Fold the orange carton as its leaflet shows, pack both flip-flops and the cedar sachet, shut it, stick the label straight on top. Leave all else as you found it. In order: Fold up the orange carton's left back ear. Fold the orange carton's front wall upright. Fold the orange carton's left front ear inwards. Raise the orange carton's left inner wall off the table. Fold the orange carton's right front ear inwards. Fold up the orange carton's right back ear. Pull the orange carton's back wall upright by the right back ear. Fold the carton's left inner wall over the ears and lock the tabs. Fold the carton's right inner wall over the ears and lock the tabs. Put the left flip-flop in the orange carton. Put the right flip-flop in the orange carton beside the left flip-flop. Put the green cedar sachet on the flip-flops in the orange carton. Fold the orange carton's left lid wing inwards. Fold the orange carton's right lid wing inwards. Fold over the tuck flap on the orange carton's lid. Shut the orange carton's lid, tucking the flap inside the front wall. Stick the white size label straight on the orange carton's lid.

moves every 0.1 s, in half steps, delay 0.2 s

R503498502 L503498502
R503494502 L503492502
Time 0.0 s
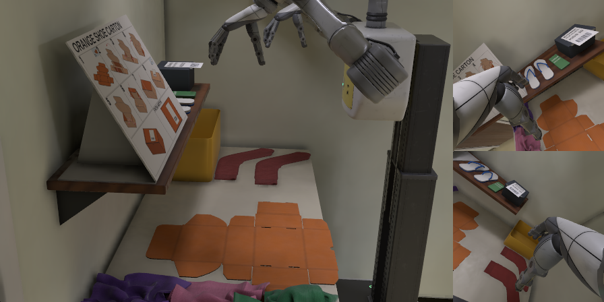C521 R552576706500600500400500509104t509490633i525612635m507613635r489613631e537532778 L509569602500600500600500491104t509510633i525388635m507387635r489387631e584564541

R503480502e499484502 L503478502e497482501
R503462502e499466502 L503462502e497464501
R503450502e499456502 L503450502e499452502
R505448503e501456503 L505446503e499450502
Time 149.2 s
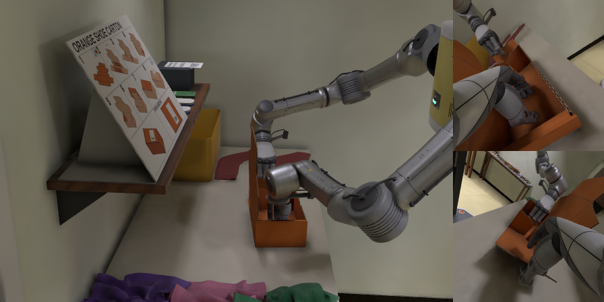C521 R539689668500597478502478403025t514515626i518566624m507547580r489543571e615615714 L543697607500600500498500400039t514478633i525423634m507424634r489421632e581632507

Ri500495500
Ri500495500
Ri500495499
Rt501508497i501496497m500500499
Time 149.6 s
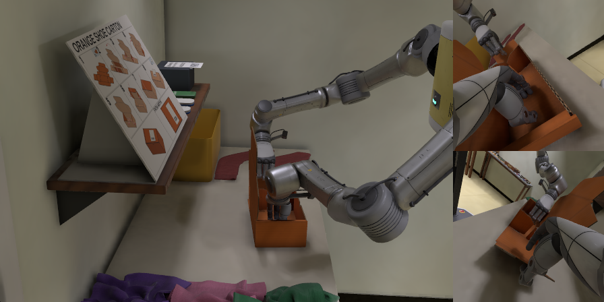C521 R538689669500597478502478403023t514515626i519561624m507547580r489543571e614615713 L543697607500600500498500400039t514478633i525423634m507424634r489421632e581632507

Rt501504497i500498500m500500501
Ri500499501m500500501
Rt500505500i501495498m500500499r500500499
Rt501516496i503485492m500500496r500500497
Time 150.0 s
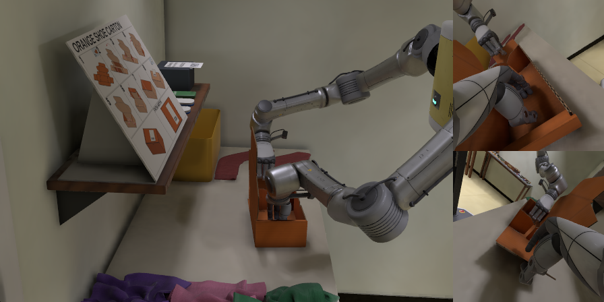C521 R538689669500597478502478403016t514519624i520556622m507547580r489543571e614615713 L543697607500600500498500400039t514478633i525423634m507424634r489421632e581632507

Rt502522494i504481488r500500497
Rt501517495i503487492m500500497r500500497
Rt501516496i502490493m500500497r500500497
Rt501516496m500500497r500500497
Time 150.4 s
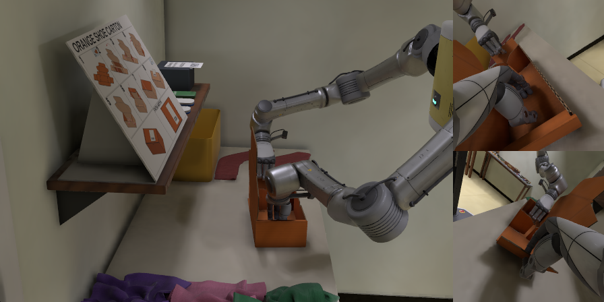C521 R538689669500597478502478403001t516529621i522545618m507547577r489543568e614615713 L543697607500600500498500400039t514478633i525423634m507424634r489421632e581632507

Rt501516496m500500497r500501497
Rt501516495i503489492m500500497r500501497
Rt501516495m500500497r500501497
R498498499t501515495m500500497r500501497
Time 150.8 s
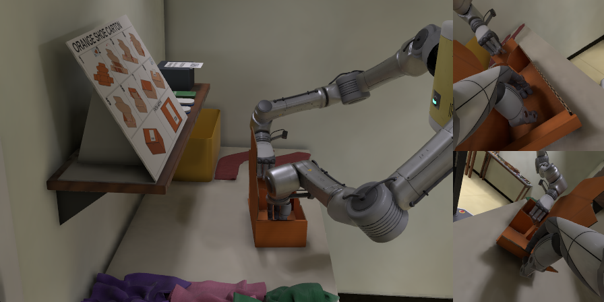C521 R538689669500597477502477403000t516531622i522546619m507547574r489544565e614615713 L543697607500600500498500400039t514478633i525423634m507424634r489421632e581632507

R499492497503500499500t501515495m500500497
R499484494t501515495m500501497r500501499
R499478494504500501500t501515495r500502499
R500474493506500502500t501516495
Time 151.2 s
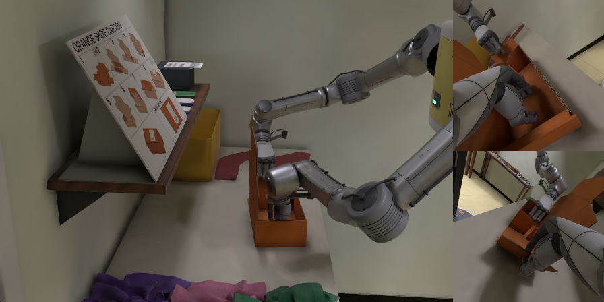C521 R538689669500598478502478402000t516531622i521546619m507547570r489545561e614615714 L543697607500600500498500400039t514478633i525423634m507424634r489421632e581632507

R499466487507500500500t501516495i503488491
R499458480507500500500t501515495
R500452471509500501500t501515495e494470515
R501450460510500500500t500515495
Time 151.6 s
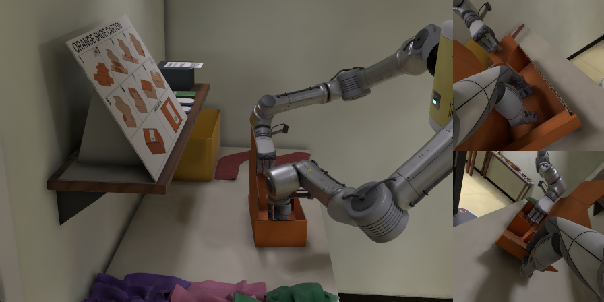C521 R539683667500598481502481402000t517531622i521546620m507548568r489547560e615612716 L543697607500600500498500400039t514478633i525423634m507424634r489421632e581632507

R500450450510500500500t500515495i503487490
R500454442512500501500t500515495
R501460438512500501500t500515495
R501468438510500500500t500515495
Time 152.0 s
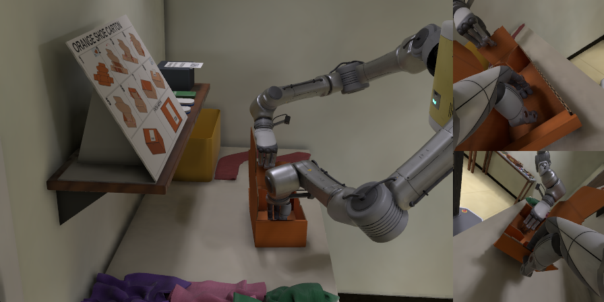C521 R539673659500599489502489401000t517532622i521546620m507548568r489547560e613606718 L543697607500600500498500400039t514478633i525423634m507424634r489421632e581632507

R500480442507500500500t500514495i503487489
R501488452506500502500t500515495
R499494473t500515495
R500496490t500515495
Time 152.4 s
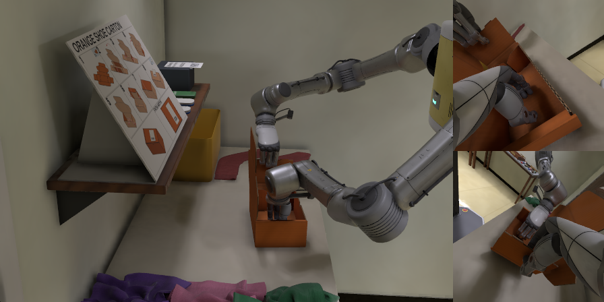C521 R539668647500600496501496400000t517532622i521546620m507548568r489547560e609606716 L543697607500600500498500400039t514478633i525423634m507424634r489421632e581632507

Rt500515495
Rt500515495
R499502497t500512496i503489491
R498500499t500505499i501496497
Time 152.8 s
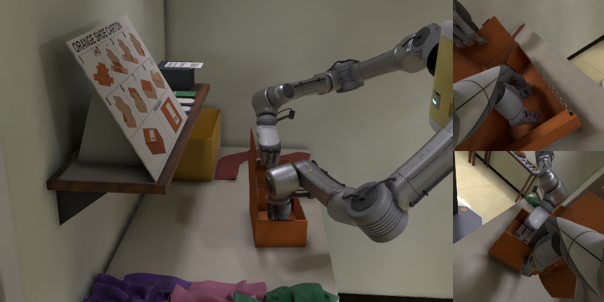C521 R539667645500600497501497400000t517532622i521546620m507548568r489547560e609606716 L543697607500600500498500400039t514478633i525423634m507424634r489421632e581632507

R499498502t500499500i500500501
R499496504i500501500
R499494504t500499500i500501500
R499482502
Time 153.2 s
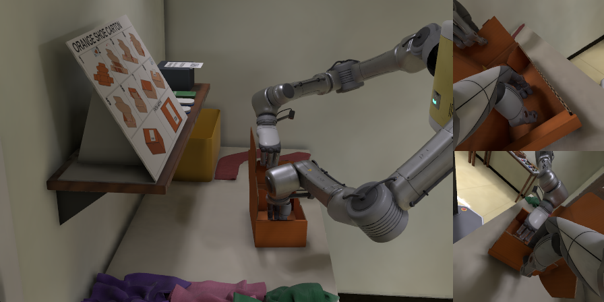C521 R539667646500600497502497400001t516530622i521547621m507548568r489547560e609606716 L543697607500600500498500400039t514478633i525423634m507424634r489421632e581632507

R500470500t500498500i500502501
R500458500t499494500i499509502m500500502r500499503
R500454500t498489500i497518502m500497505r500499505
R499454504496502499500t498490501i497520502m500499507r500499506
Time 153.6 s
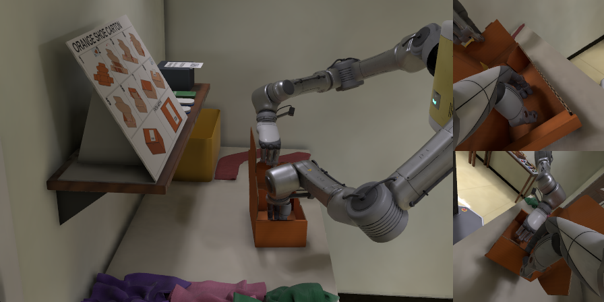C521 R539664646499600497502497400003t516529622i521549621m507548568r489547560e609604717 L543697607500600500498500400039t514478633i525423634m507424634r489421632e581632507

R502460511488504499500t499495500i497516501m500500507r500499506
R505468521477506499500m500501507r500499505
R507476529469508499500t500502499i499504500r500498504
R508480532468510500500t501503500
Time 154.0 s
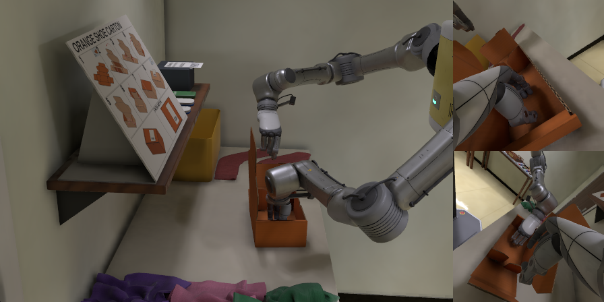C521 R539654647499600494500494400023t514519623i518570624m507547575r489545567e610600720 L543697607500600500498500400039t514478633i525423634m507424634r489421632e581632507

R507482529471510500500r500499502
R503488517481506499500t500503500
Rt500503500
R498500499t501503500
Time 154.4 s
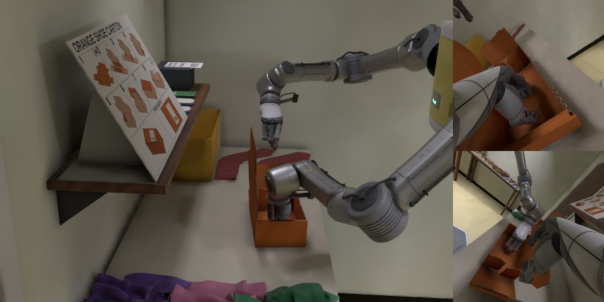C521 R541649652498596473494473404023t515521622i517574624m507547579r489543571e619600724 L543697607500600500498500400039t514478633i525423634m507424634r489421632e581632507

Rt500503500m500500501
Rt500503500
Rt500503500
hold
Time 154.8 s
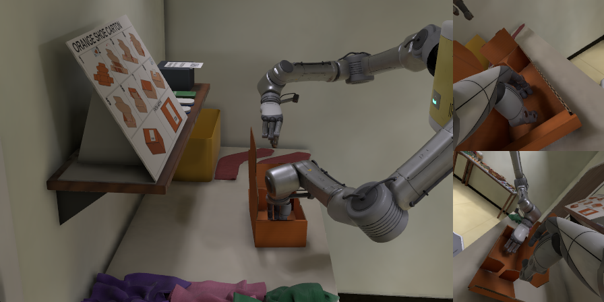C521 R541649653498595469493469405019t516525622i517574624m507547580r489543572e620601724 L543697607500600500498500400039t514478633i525423634m507424634r489421632e581632507

R501502498e497494501
hold
hold
hold
Ri500501501
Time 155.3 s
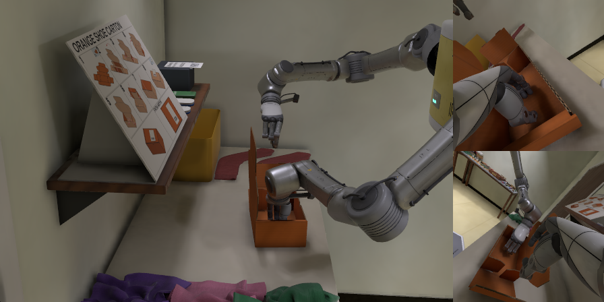C521 R541649653498595470493469405017t516527622i517574624m507547580r489543572e620600724 L543697607500600500498500400039t514478633i525423634m507424634r489421632e581632507

R498500499t499495506i500509507m499500510r500499504
Rt496482511i501523512m498509531r499499522
Rt494469511i503532510m498538550r498525551
Rt495469504i507527503m500561542r498553555
Rt497480499m501554522r500566534
Rt499491498i505504499m502529504r501547509
